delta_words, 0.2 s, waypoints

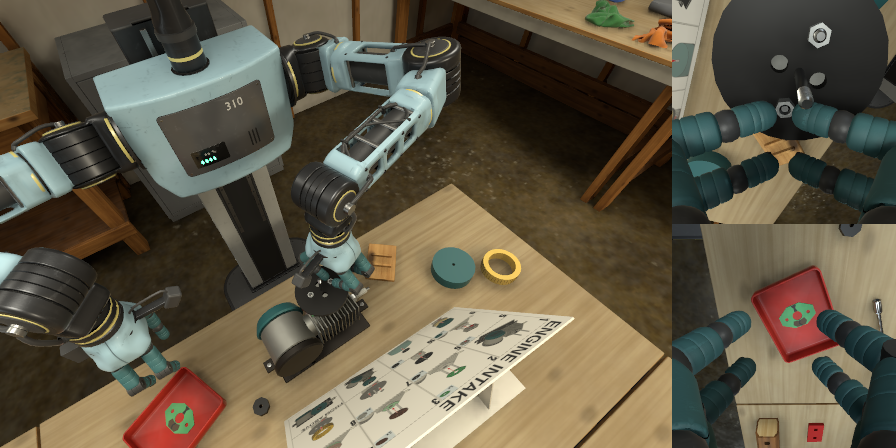R -310 507 150, 0 100 0, 54 0 -84, 41, tips 18 -29 131, 19 29 131, -19 28 131, -19 -29 131. L -35 541 294, 0 100 0, -83 0 56, 8, tips 19 12 109, 19 -12 109, -19 -11 108, -19 11 108. Base. Camera 723, -5 79 61, 100 7 0

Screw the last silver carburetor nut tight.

R right 0 tipaway 0 open 1t500500500i500500500m500500500r500500500 L left 11 away 3 ccw 36 open 1t500500500i500499500m500499501r500500501 B500500500
